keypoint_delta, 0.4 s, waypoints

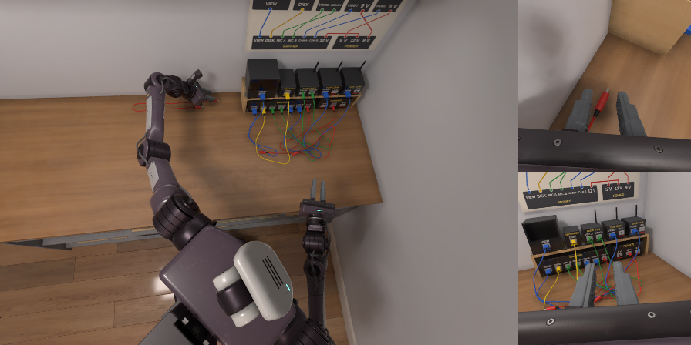R 323 890 273, 15 9 98, 99 0 -15, 20. L -88 1088 738, 62 70 34, 49 -1 -87, 29. Base. Camera 1149, 12 94 32, 99 -12 0

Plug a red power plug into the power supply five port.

R500500500 L507544509500500497502499498 B500500500
